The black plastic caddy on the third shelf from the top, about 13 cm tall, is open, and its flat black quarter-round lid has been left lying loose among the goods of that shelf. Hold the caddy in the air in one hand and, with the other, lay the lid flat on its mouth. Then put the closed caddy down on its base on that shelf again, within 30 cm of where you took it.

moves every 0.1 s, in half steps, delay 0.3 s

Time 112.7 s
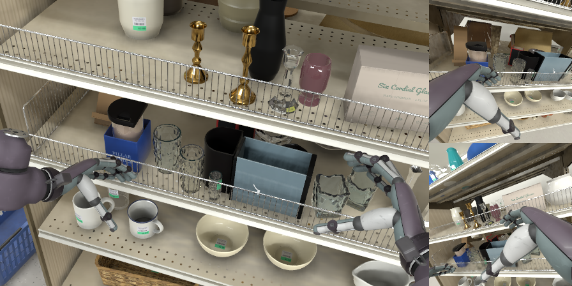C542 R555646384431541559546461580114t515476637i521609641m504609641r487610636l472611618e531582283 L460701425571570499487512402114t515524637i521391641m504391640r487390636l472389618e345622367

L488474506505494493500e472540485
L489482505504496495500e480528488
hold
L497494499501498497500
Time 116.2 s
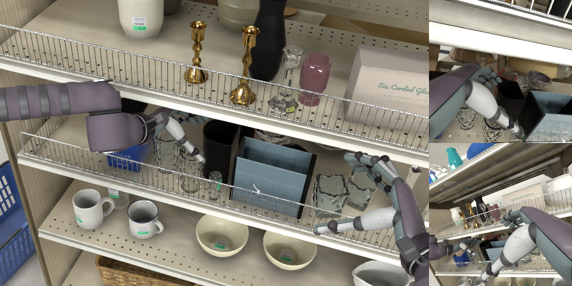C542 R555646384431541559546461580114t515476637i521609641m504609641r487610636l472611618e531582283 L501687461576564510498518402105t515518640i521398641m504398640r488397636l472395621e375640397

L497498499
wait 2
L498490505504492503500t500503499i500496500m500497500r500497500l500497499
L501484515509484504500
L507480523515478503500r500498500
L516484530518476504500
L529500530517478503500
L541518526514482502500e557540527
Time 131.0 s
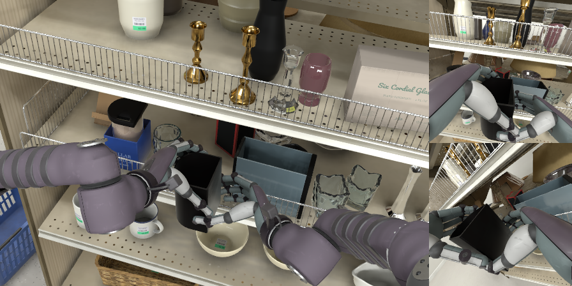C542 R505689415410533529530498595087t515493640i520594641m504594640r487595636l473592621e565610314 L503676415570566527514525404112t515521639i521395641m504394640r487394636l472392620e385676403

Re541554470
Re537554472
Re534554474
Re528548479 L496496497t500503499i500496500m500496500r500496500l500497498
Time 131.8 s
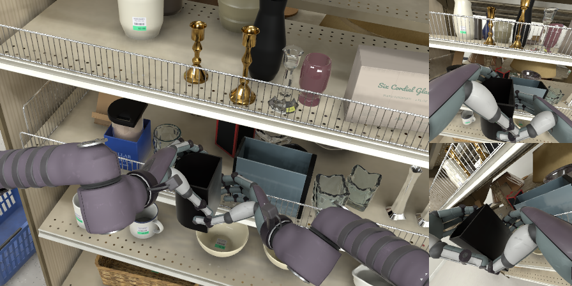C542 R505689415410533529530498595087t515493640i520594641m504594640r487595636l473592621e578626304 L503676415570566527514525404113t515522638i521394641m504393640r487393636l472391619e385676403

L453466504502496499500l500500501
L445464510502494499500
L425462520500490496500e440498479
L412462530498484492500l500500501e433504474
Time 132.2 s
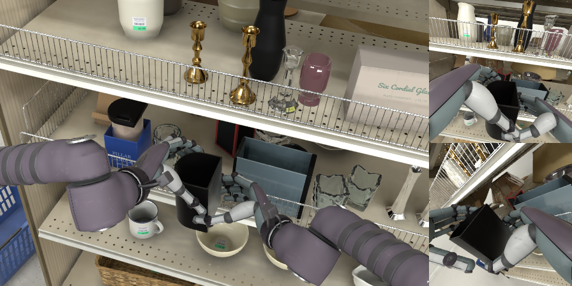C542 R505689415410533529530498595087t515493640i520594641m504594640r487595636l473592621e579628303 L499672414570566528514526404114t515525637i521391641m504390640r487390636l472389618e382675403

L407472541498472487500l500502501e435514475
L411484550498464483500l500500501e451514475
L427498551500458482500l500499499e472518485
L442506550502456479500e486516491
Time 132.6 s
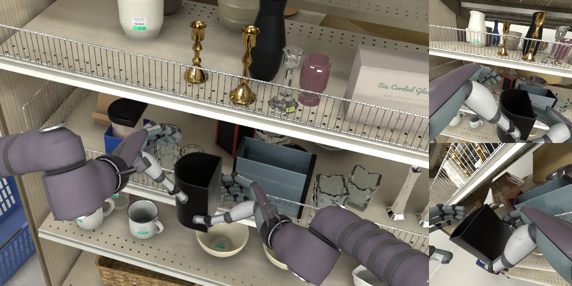C542 R505689415410533529530498595087t515493640i520594641m504594640r487595636l473592621e578627303 L488666417570564532519526405114t515525637i521391641m504390640r487390636l472389618e374674400

L455514543506456477500l500499500e495502496
R499494498 L462516540508456476500l500501501e496478500
R495482498500506500500 L466518535510456477500l500501501e496450505
R490464498501514502500 L468518534510456477500l500499500e500434509
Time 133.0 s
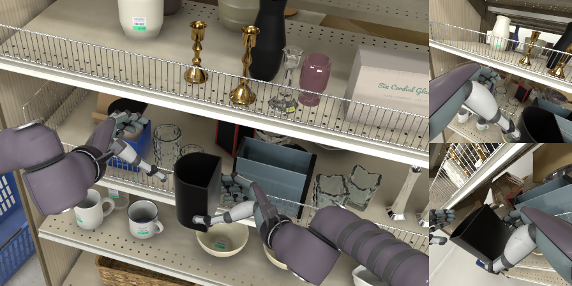C542 R505689415410533529530498595087t515493640i520594641m504594640r487595636l473592621e579627303 L476664425568559544538523410114t515525637i521391641m504390640r487390636l472390618e367677397

R483446497501522502500e514528470 L470522533510456477500e513428511
R480428497501528502500e550642440 L471524535510456475500e520430512
R473410496500532500500e552672453 L470524538508456476500e531434511
R476392497501540502500e545686474 L473526539508458476500e538410512
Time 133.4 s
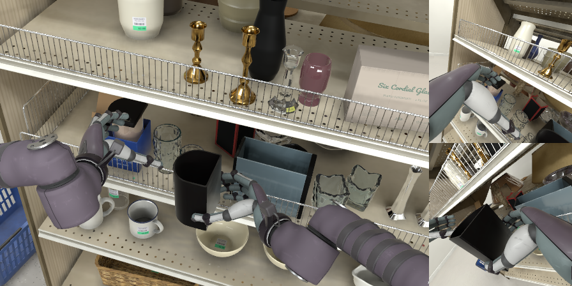C542 R504687415411533531532498595087t515493640i520594641m504594640r487595636l473592621e579628302 L469667434561547564564519425114t515525637i521391641m504390640r487390636l472390619e366671397

R485374501504548503500e521622514 L470526542508458476500e547374505
R483374502504550503500e502550548 L465528545508458476500e552364500
R476380501504548503500e491494570 L458528551506460477500e548394498
R471388501504544503500e483454581 L458530553505462479500e540436500
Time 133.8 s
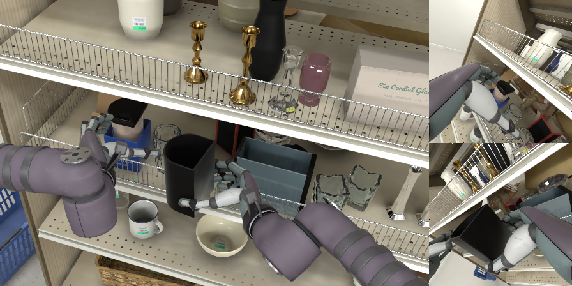C542 R500675415416533544546500589086t515493640i520594641m504594640r487595636l473592621e586649295 L464671441549536579582512444114t515525637i521391641m504390640r487390636l472390619e370660399

R470400499501538502500e477432577 L459532555503468483500e525466501
R470412499501532502500e471424571 L461530551503476487500e518480500
R475426499501528502500e470428560 L471520535501484493500e509488500
R479438498503524501500e471436549 L484510517500492496500e504494500
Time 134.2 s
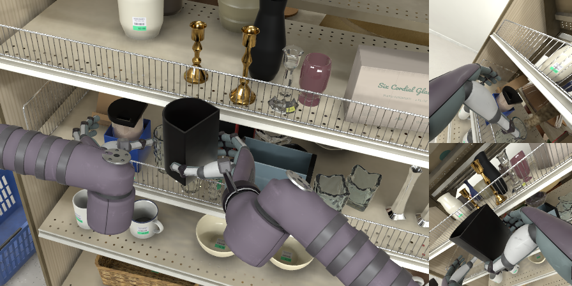C542 R498656417431532565568499573086t515493640i520594641m504594640r487595636l473592621e586653303 L458675449534527590593502464114t515525637i521391641m504390640r487390636l472390619e377642399

R483450497501520502500
R486458498500514500500
R491472500500510500500
R496484500
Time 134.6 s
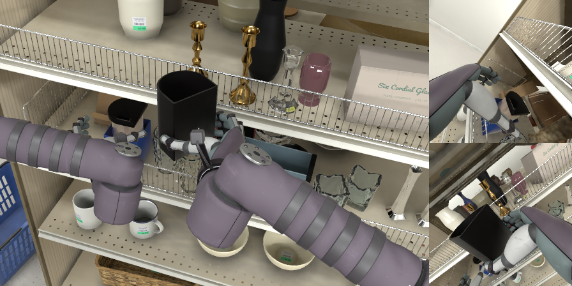C542 R495644418442531576580500561087t515493640i520594641m504594640r487595636l473592621e582642313 L453679457526524594597497474114t515525637i521391641m504390640r487390636l472390619e380639399

hold
hold
hold
L505506522e516486501
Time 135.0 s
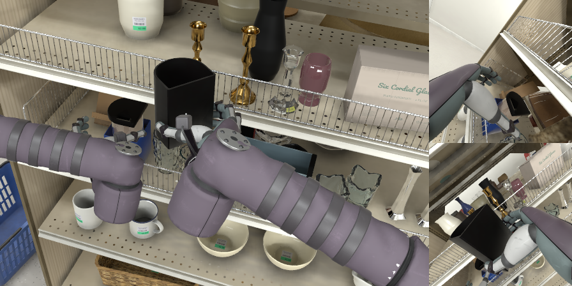C542 R493639418448531579584500555087t515493640i520594641m504594640r487595636l473592621e578636317 L452679457525524594597497475114t515525637i521391641m504390640r487390636l472390619e380639399

L509514549500498500500e532474501
L515520573e545474504
L519524580500498500500
L519522576500498500500
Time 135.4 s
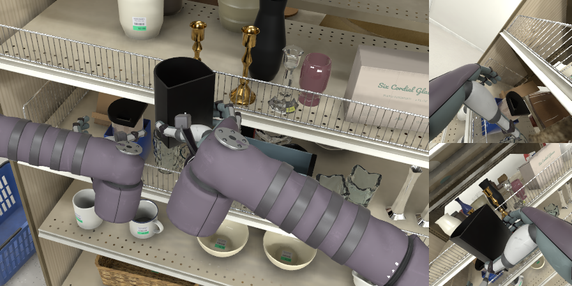C542 R493638418448531580584500555087t515493640i520594641m504594640r487595636l473592621e578635317 L453680458525524594597497475114t515525637i521391641m504390640r487390636l472390619e380639399

L519520567
L518516553
L518510540
L512504523
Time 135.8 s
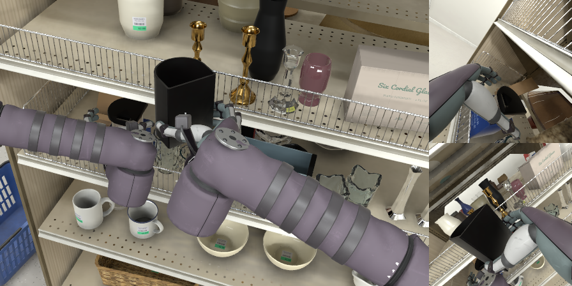C542 R493638418448531580584500555087t515493640i520594641m504594640r487595636l473592621e578635317 L455683470524524594597497476114t515525637i521391641m504390640r487390636l472390619e387637400

L505502511
hold
hold
Rt502526501m500492500
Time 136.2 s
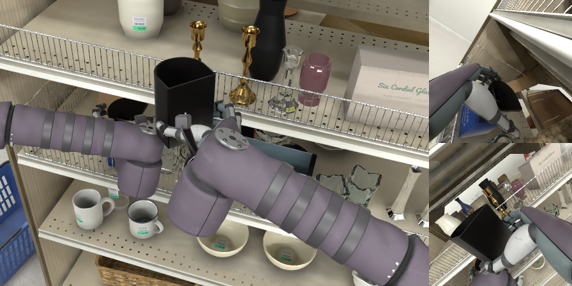C542 R493638418448531580584500555087t515493640i520594641m504594640r487595636l473592621e578635317 L459686478524524594597497476114t515525637i521391641m504390640r487390636l472390619e390640402

hold
Lt503491502i500510501m500493500r500493499l498495497
Lt503490503i501514502
Lt504475505i504514502m500494500r500494499
Lt503473505i505512502m500497501
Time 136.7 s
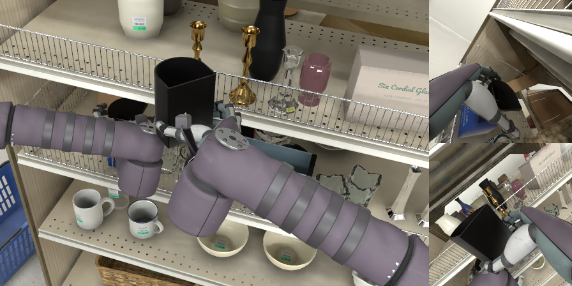C542 R493638418448531580584500555087t515493640i520594641m503594641r487595636l473592621e578635317 L459686478524524594597497476114t515524637i521391641m504390640r487390636l472390619e391640402

Lt503473503i503511501m500498500l500496498
Lt502476500i500510501
Lt503471498i499513500
Lt503474498i499515500
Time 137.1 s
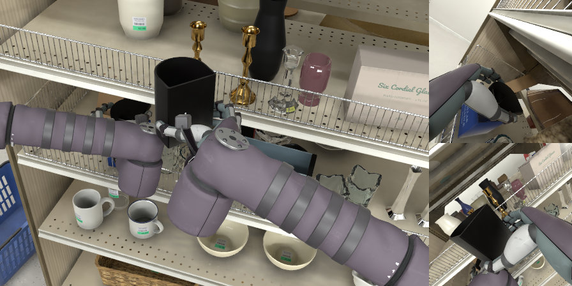C542 R493638418448531580584500555087t515493640i520594641m503594641r487595636l473592621e578635317 L459686478524524594597497476088t519498643i526407643m504382641r487383635l471388618e391640402

Lt503478499i498519500
Lt502481499i498521500
hold
Rt500526501i500485500
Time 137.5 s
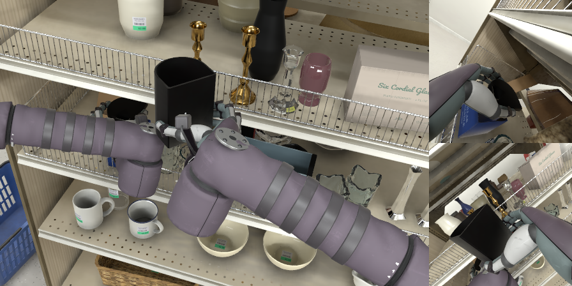C542 R493638418448531580584500555087t515493640i520594641m503594641r487595636l473592621e578635317 L459686478524524594597497476083t520490644i528402643m504382641r487383635l471385616e391640402

hold
hold
L499488494
L498476487
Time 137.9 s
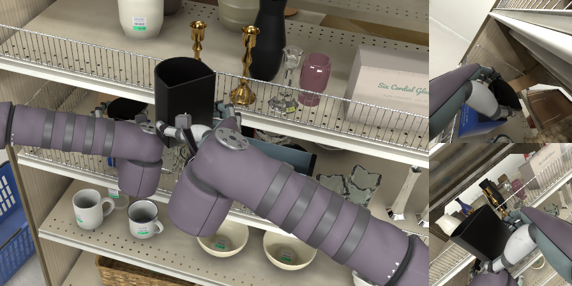C542 R493638418448531580584500555087t515493640i520594641m503594641r487595636l473592621e578635317 L459686478524524594597497476084t520491644i528402643m504382641r487383635l471385616e391640402

L496464466
L495458442500502500500
L495450415500504500500
L493444398497506499500e492414463
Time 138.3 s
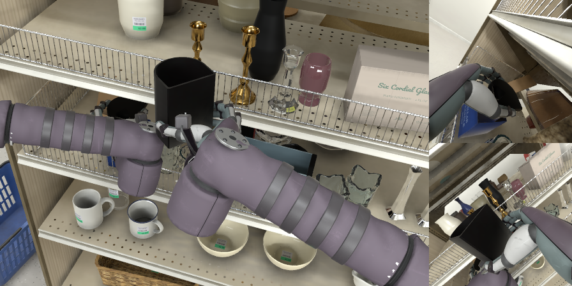C542 R493638418448531580584500555087t515493640i521594641m503594641r487595636l473592621e578635317 L459684477524524594597497476084t520491644i528402643m504382641r487383635l471385616e390639402

L491438386497508499500e497386445
L490434379497512499500e494380436
L492430378496516500500e478396430
L491424386496520500500e460408426
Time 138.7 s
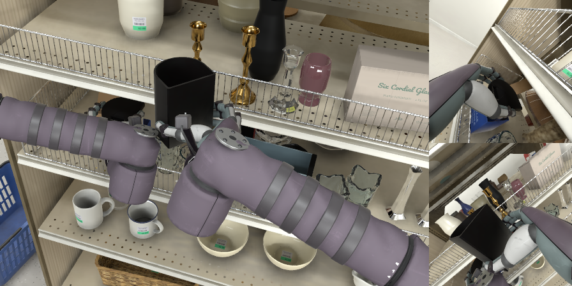C542 R493638418448531580584500555087t515493640i521594641m503594641r487595636l473592621e578635317 L458676464526525593596496474084t520491644i528402643m504382641r487382635l471385616e388631398

L494416397496524500500e451414417
L496408410497526499500e444414403
L498398418498528496500e437412382
L499390424500530496500e435412360
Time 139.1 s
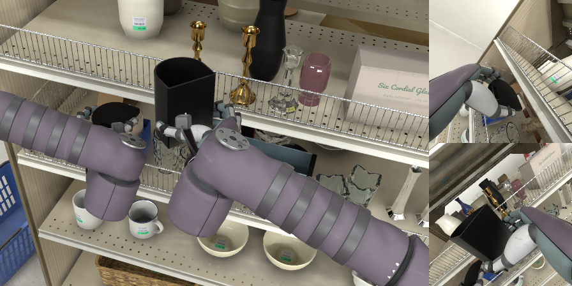C542 R493638418448531580584500555087t515493640i521594641m503594641r487595636l473592621e578635317 L457667447533526591594496467084t520491644i528402643m504382641r487382635l471385616e385613388

L501392432500530496500e436422353
L507400438499528498500e431460387
L508406442499530498500e414514443
L510398441500532496500e396558486
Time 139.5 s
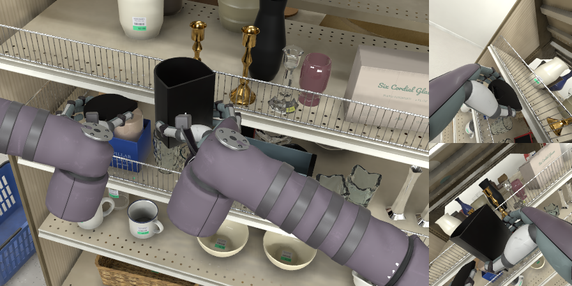C542 R493638418448531579584500555087t515493640i521594641m503594641r487595636l473592621e578635317 L458649432549526583587493451084t520491644i528402643m504382640r487382635l471385616e375599370

L507390438503536492500
L508386437506538490500
L516394440509540491500
L530412449508538494500
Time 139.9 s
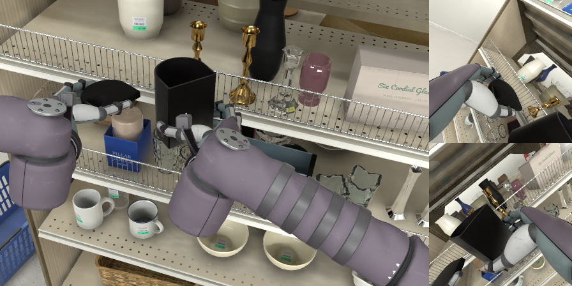C542 R494638418448531580584500555087t515493640i521594641m503594641r487595636l473592621e578635317 L460634422562527574578491438084t520491644i528402643m504382640r487382635l471385616e362597357

L540434459507534496500
L548456471504528500500
L546474481501520502500
L532488488501512502500
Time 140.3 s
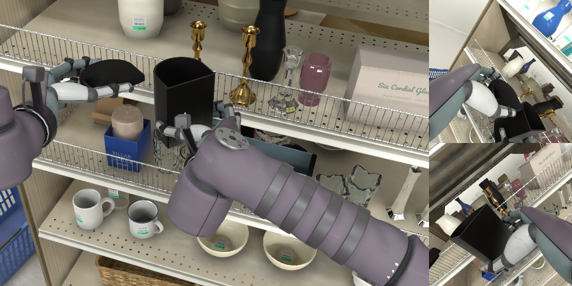C542 R493638418448531579584500555087t515493640i521594641m503594641r487595636l473592621e578635317 L464617412577522560562491422084t520491644i528402643m504382640r487382635l471385616e349609359

L515494494
hold
hold
L516498510498500501500
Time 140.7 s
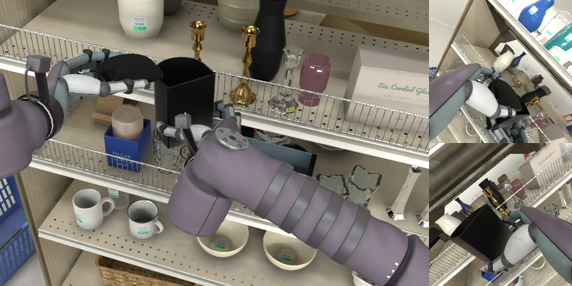C542 R493638418448531580584500555087t515493640i521594641m503594641r487595636l473592621e578635317 L471613409583522551554492416084t520491644i528402643m504382640r487382635l471385616e350610361

L536496522
L558496533496500502500
L567496540495498503500
L568498540495498503500
L562500538495498503500
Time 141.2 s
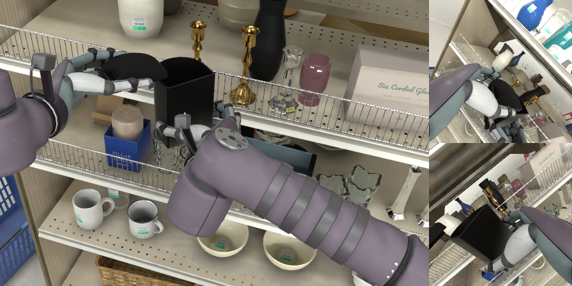C542 R493638418448531580584500555087t515493640i521594641m503594641r487595636l473592621e578635317 L473613410583522550553492416084t520491644i528402643m504382640r487382635l471385616e352608362

L550502533
L541502526496498502500
L531502520
L525504514
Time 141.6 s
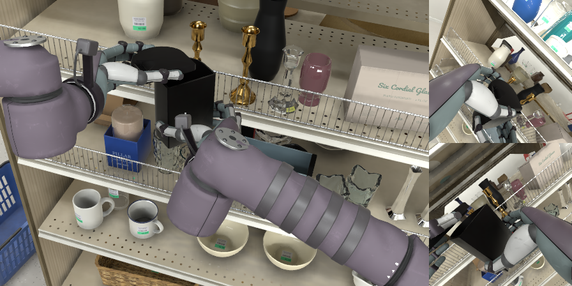C542 R493638418448531580584500555087t515493640i521594641m503594641r487595636l473592621e578635317 L483613416583525550554490416084t520491644i528402643m504382640r487382635l471385616e363599361

L519506511
L515506508
L508508503
L501510497
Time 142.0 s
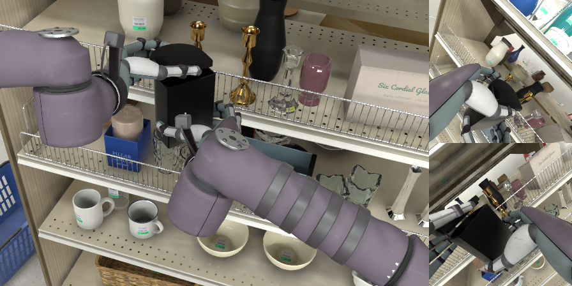C542 R493638418448531580584500555087t515493640i521594641m503594641r487595636l473592621e578635317 L490614421582526551555489417084t520491644i528402643m504382640r487382635l471385616e370595362

L495512496
L495512496
L496508497
hold
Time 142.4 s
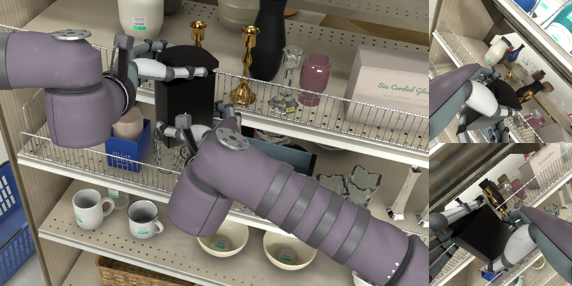C542 R493638418448531580584500555087t515493640i521594641m503594641r487595636l473592621e578635317 L492616422582527551555489417084t520491644i528402643m504382640r487382635l471385616e373595362

L497504495
L495502491498500501500
L492502488
L492502488
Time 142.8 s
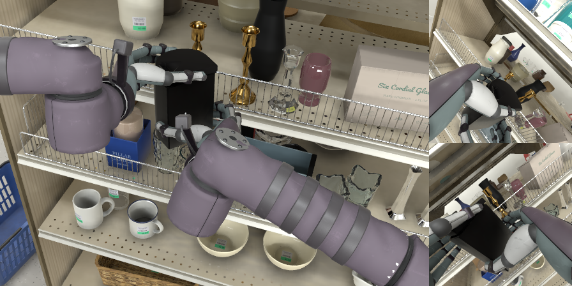C542 R493639418448531580584500555087t514493640i520594641m503594641r487595636l473592621e578635317 L492617422582526551555489417084t520490644i528402643m504382640r487382635l471385616e372595362

hold
hold
L500500500
L503500501
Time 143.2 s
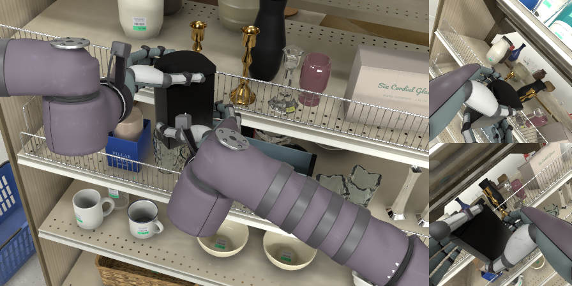C542 R493639418448531579584500555087t514493640i520594641m503594641r487595636l473592621e578635317 L491618421582527551555489417084t522491644i528402643m504382640r487382635l471385616e372595362

hold
Rt504526501m501492499
L500500500
hold
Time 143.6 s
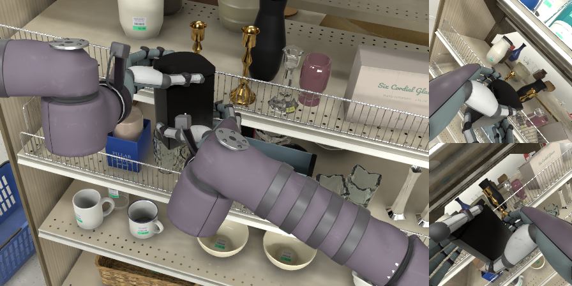C542 R493639418448531580584500555087t513493640i520594641m503595641r487595636l473592621e578635317 L491618421582527550555489417084t522491644i528402643m504382640r487382635l471385616e372595362

hold
hold
L499500498502496504500
L497500499504492507500
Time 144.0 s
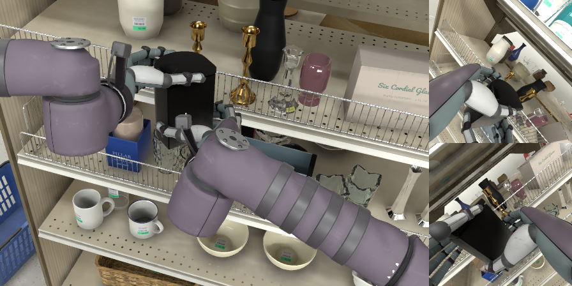C542 R493639418448531580584500555087t514493640i520594641m503594641r487595636l473592621e578635317 L491618421582527550555489417084t522491644i528402643m504382640r487382635l471385616e372595362

hold
L496504497
L498504496
L498506496
L499504498
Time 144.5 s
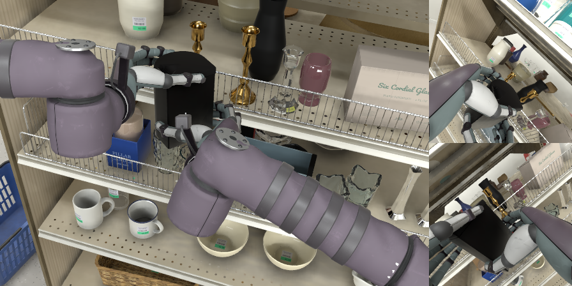C542 R493638418448531579584500555087t515492640i520594641m504594641r487595636l473592621e578635317 L491618421580528553557491418084t522491644i528402643m504382640r487382635l471385616e374593361

hold
hold
Lt497508499i500494500
Lt496522496i502487497
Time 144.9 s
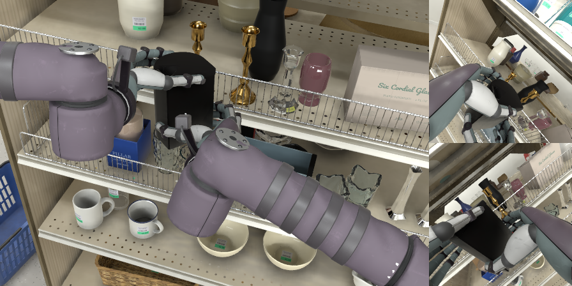C542 R493639418448531579584500555087t514493640i520594641m504594641r487595636l473592621e578635317 L491619421579529554558492419084t523491644i529402643m504382640r487382635l471385616e374593361

Lt495525496i502487497
Lt496520496i500486496
Lt497513497i495490497
Lt498511496i494493498
